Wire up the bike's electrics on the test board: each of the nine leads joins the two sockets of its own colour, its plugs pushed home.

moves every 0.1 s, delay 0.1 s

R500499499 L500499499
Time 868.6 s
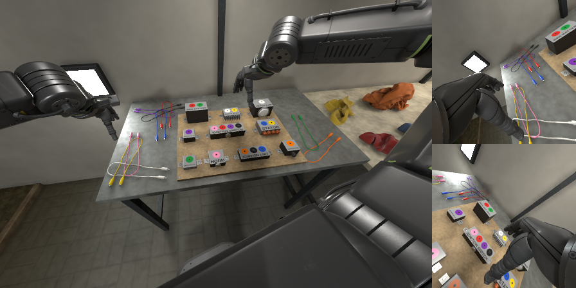C550 R523569359500600500460500592081t513490603i518589604m503590605r489590602l476588586e597514298 L421579334500600500540500408080t513510603i518411604m503410605r489410602l476412586e387528249 E476550

R500497499 L500497499
R500491499e499491501 L500491499e500492501
R500482498e499482501 L500482498e500483501
R500472498e499474501 L500473498e500475501
R500466498e499470500 L500466498e501470500
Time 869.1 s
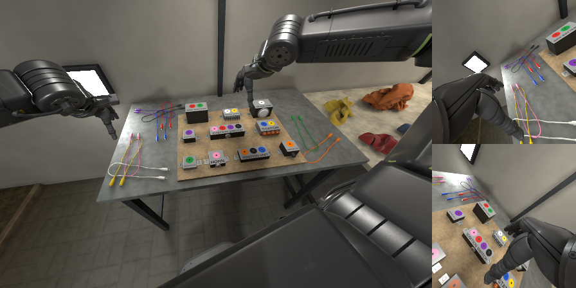C550 R523568359500600500460500592081t513490603i518589604m503590605r489590602l476588586e597512298 L421578334500600500540500408080t513510603i518411604m503410605r489410602l476412586e387527249 E476550

R500466498e498470500 L500466498e501470500
R500469499e498471500 L500469499e501472501
R500472499e498473501 L500473499e500474501
R500473499e499473501 L500474499e500475501
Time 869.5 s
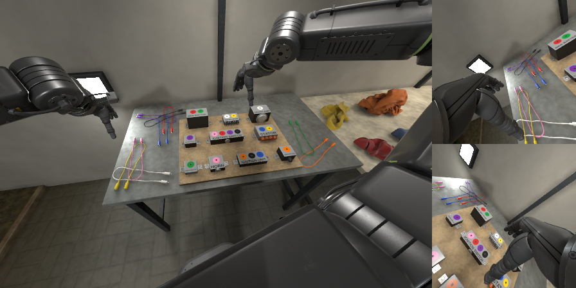C550 R523567359500600500460500592081t513490603i518589604m503590605r489590602l476588586e596512298 L421577334500600500540500408080t513510603i518411604m503410605r489410602l476412586e387526249 E476550

R500473498e499473501 L500473499e500474501
R500477498e499474502 L500476499e500475501
R500484498e499478503 L500483498e500480502
L500492498
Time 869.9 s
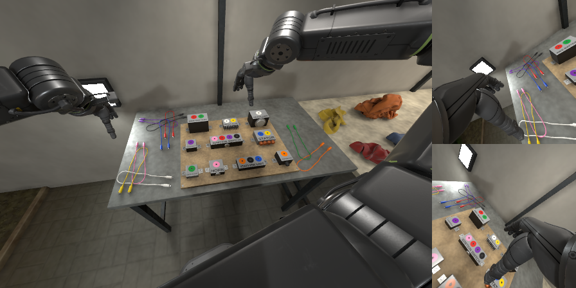C550 R523567359500600500460500592081t513490603i518589604m503590605r489590602l476588586e597512298 L421577334500600500540500408080t513510603i518411604m503410605r489410602l476412586e387527249 E476550

hold
hold
hold
hold
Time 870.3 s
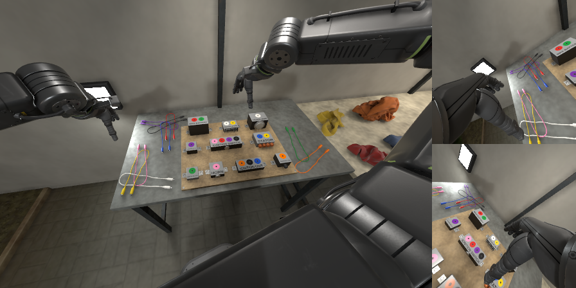C550 R523569359500600500460500592081t513490603i518589604m503590605r489590602l476588586e597514298 L421579334500600500540500408080t513510603i518411604m503410605r489410602l476412586e386528249 E476550

hold
Lm500501500
Li498500500m500516499r500509501l500502501
Li497500500m500537488r500536496l502520506
Li496500500m501547468r502554473l505545497
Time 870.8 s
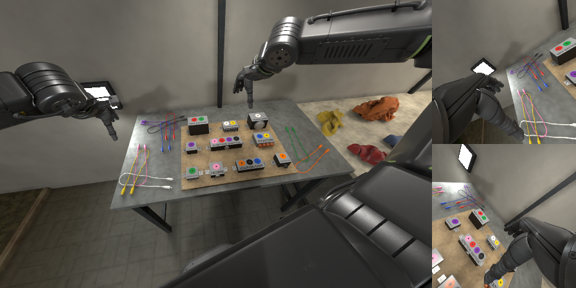C550 R523569359500600500460500592081t513490603i518589604m503590605r489590602l476588586e597514298 L421579334500600500540500408078t513510603i516411604m503428603r489423603l477417588e386528249 E476550

Li497500500m502536463r502544457l506552473
Lm501516473r502521461l504533460
Li499500500m501504488l502511468
Lm500501494l500500488
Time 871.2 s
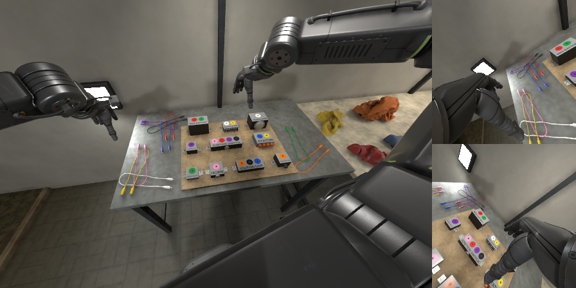C550 R523569359500600500460500592081t513490603i518589604m503590605r489590602l476588586e597514298 L421579334500600500540500408060t513511603i513411604m505463567r491467559l482468554e386528249 E476550

Lm500500496r500500498l501500498
Rm500499500 Lm500500497r500500498l500500498
Ri498500500m500484499r500491501l500498501
Ri496500500m500463488r500464495l502480506
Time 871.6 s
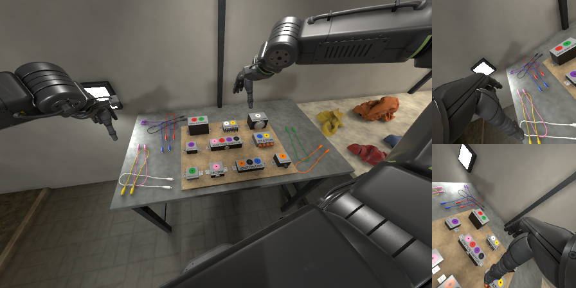C550 R523569359500600500460500592081t513490603i517589604m503586605r489588602l476587586e597514298 L421579334500600500540500408061t513511603i513411604m505463563r491467557l482468551e386528249 E476550

Ri496500500m501453468r502446473l505455497 Lr500499499
Ri497500500m502464463r502456456l506448473
Rm501484473l504467460
Rm501496488l502489468
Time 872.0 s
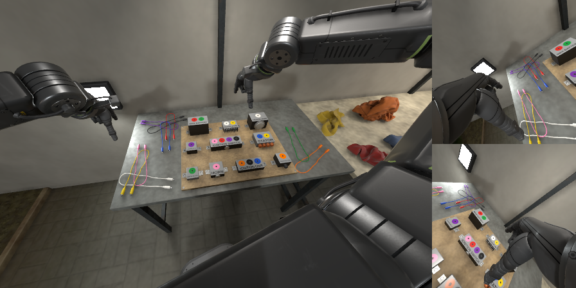C550 R523569359500600500460500592061t513490603i513589604m505537569r491533564l482532565e597514298 L421579334500600500540500408061t513511603i513411604m505463562r492466556l482468550e386528249 E476550

Rm500499494l500500488
Rm500500496r500500498l501500498
Rr500500498l500500498 B501497502
B504488507
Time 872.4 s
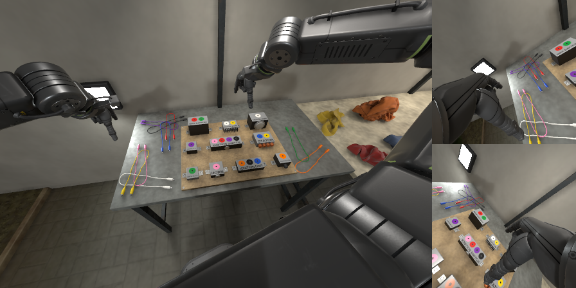C550 R523569359500600500460500592061t513489603i513589604m505537563r491533558l482532552e597514299 L421579334500600500540500408061t513511603i513411604m505463562r492466556l482468550e387528249 E476550

Rr500500498 B508476514
B511464522
B515455527
R505501502r500501499 B518448532
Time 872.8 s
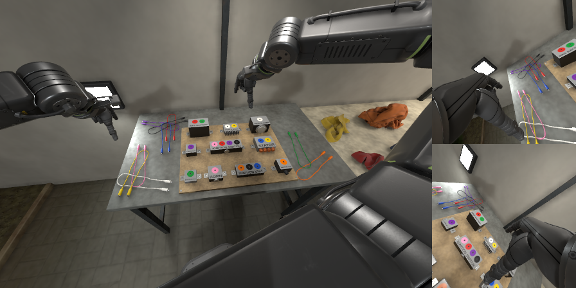C550 R524569360500600500460500592061t513489603i513589604m505537563r491533557l482532550e598514299 L421579334500600500540500408061t513511603i513411604m505463562r492466556l482468550e388528251 E476550

B520443535
B520441536
B520441536
B519444534
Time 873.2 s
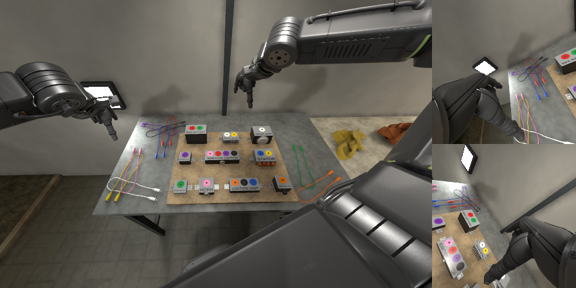C550 R523569359500600500460500592061t513489603i513589604m505537563r491534556l482532550e596514298 L420579334500600500540500408061t513511603i513411604m505463562r492466556l482468550e386528249 E476550

B517450531
B514458526
B511467520
B507478513
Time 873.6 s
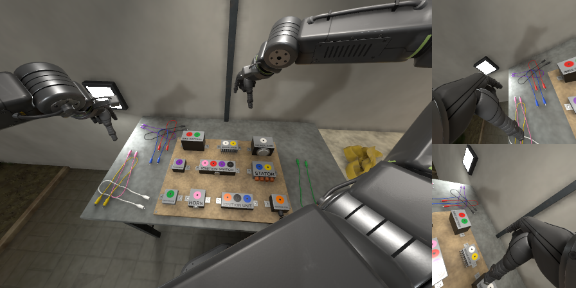C550 R522569359500600499460501592061t513489603i513589604m505537563r491534556l482532550e595513297 L420579333500600500540500408061t513511603i513411604m505463562r492466556l482468550e385528248 E476550

hold
hold
hold
hold
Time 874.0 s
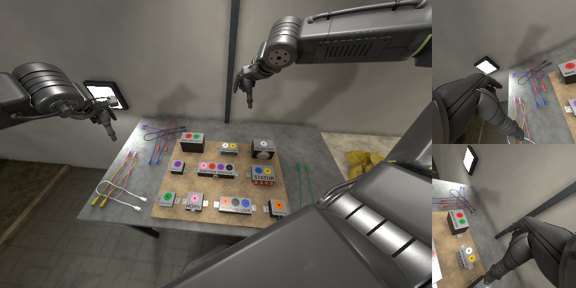C550 R523568359500600500460500592061t513489603i513589604m505537563r491534556l482532550e597513298 L420579333500600500540500408061t513511603i513411604m505463562r492466556l482468550e386528249 E476550

hold
hold
hold
hold
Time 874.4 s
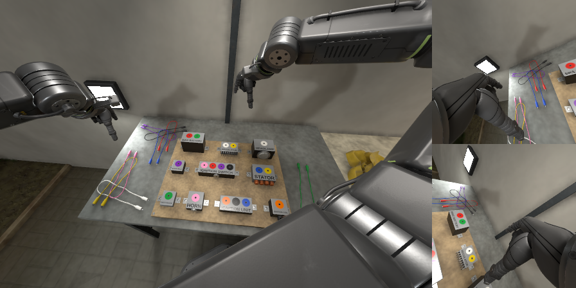C550 R523569359500600499460500592061t513489603i513589604m505537563r491534556l482532550e596514298 L420579334500600500540500408061t513511603i513411604m505463562r492466556l482468550e386528249 E476550

hold
E501500
E517500
E544501
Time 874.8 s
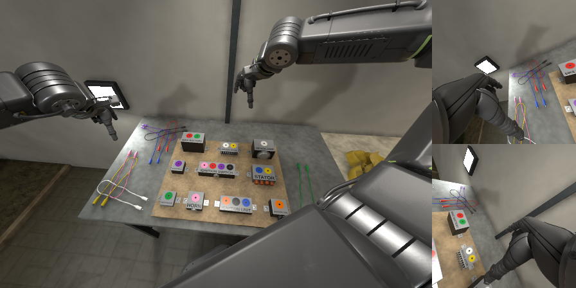C550 R525569359500600500461500592061t513489603i513589604m505537563r491534556l482532550e598514297 L422579335500600500539500408061t513511603i513411604m505463562r492466556l482468550e387528251 E477550

E573502
E587502
E577502
E550501
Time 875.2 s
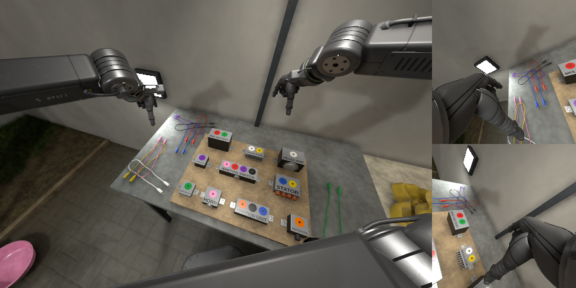C551 R563569345500600500492500600061t513489603i513589604m505537563r491534556l482532550e613513264 L458579354500600500508500400061t513511603i513411604m505463562r492466556l482468550e398528285 E495550

hold
hold
hold
hold
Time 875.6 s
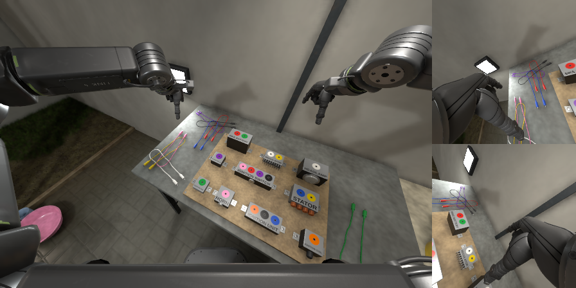C551 R573569339500600500500500600061t513489603i513589604m505537563r491534556l482532550e616513254 L469579357500600500500500400061t513511603i513411604m505463562r492466556l482468550e404528293 E500550

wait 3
L503501498499500497500
L511505496496499492500
L523509493492498484500
L536512490487496475500
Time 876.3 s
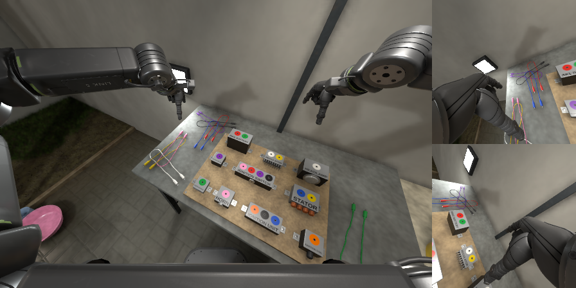C551 R573569339500600500500500600061t513489603i513589604m505537563r491534556l482532550e616513254 L472580356507600496500496400061t513511603i513411604m505463562r492466556l482468550e404530294 E500550

L548513488482494465500
L558509486477491455500
L564501487471486446500
L566489491464480438500
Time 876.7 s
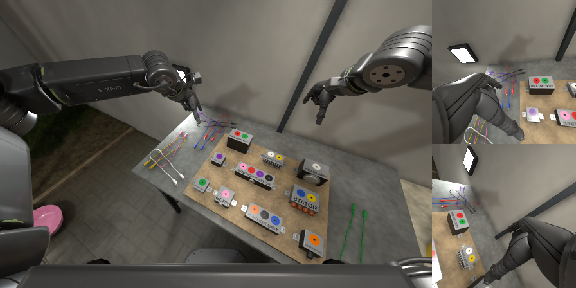C551 R573569339500600500500500600061t513489603i513589604m505537563r491534556l482532550e616513254 L491583351551583476502471404061t513511603i513411604m505463562r492466556l482468550e405539298 E500550

L561476501456474430500
L549463518448467423500
L528452542438458415500
L500447567427451408500
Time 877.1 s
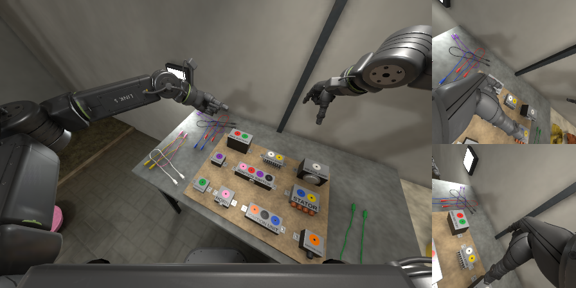C551 R573569339500600500500500600061t513489603i513589604m505537563r491534556l482532550e616513254 L512570355598502479487427433061t513511603i513411604m505463562r492466556l482468550e407557300 E500550

L472452584420450404500
L451466587419455404500
L440483579423463405500e526554496
L436499567429471405500e530548496
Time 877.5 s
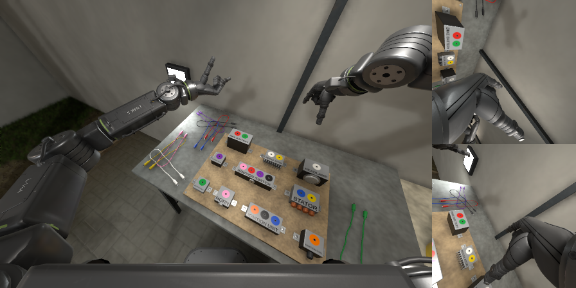C551 R573569339500600500500500600061t513489603i513589604m505537563r491534556l482532550e616513254 L499554385544433560426435482061t513511603i513411604m505463562r492466556l482468550e413576299 E500550

L436513553437476403500e532543496
L437526542445478401500e532538495
L440539531452478400500e533535495
L444551521459477400500e533532493
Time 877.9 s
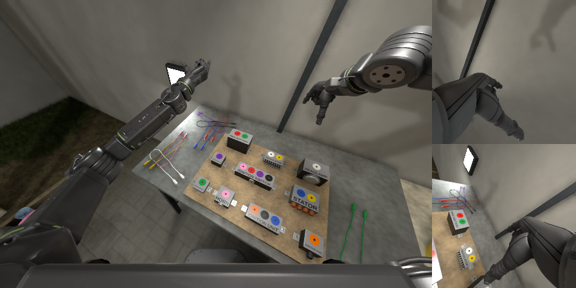C551 R573569339500600500500500600061t513489603i513589604m505537563r491534556l482532550e616513254 L477562403470486595407525474061t513511603i513411604m505463562r492466556l482468550e422589298 E500550

L449561511466475402500e532530492
L455568502471471405500e531527490
L461573494476468410500e530525490
L467574487480464417500e529523489
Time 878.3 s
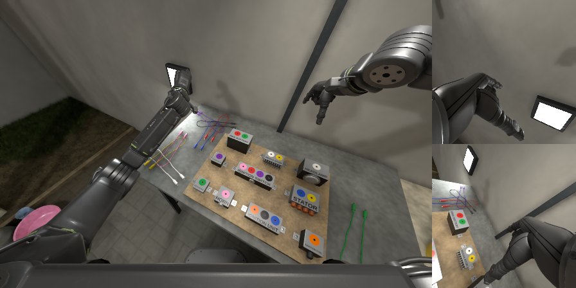C551 R573569339500600500500500600061t513489603i513589604m505537563r491534556l482532550e616513254 L461586405470558576483575436061t513511603i513411604m505463562r492466556l482468550e431598295 E500550

L473574481483462426500e526521489
L478570477485461435500e524518490
L483564474486462444500e522515490
L487557473488465453500e519512491
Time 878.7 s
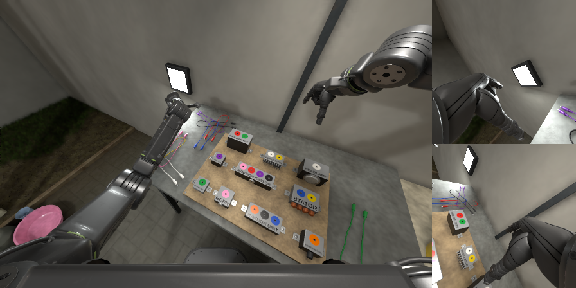C551 R573569339500600500500500600061t513489603i513589604m505537563r491534556l482532550e616513254 L454610398501583556562543434061t513511603i513411604m505463562r492466556l482468550e439605291 E500550

L491549474490468462500e516509492
L493540477491473470500e513507494
L495531481493478478500e511505496
L497520486495485486500e508503498
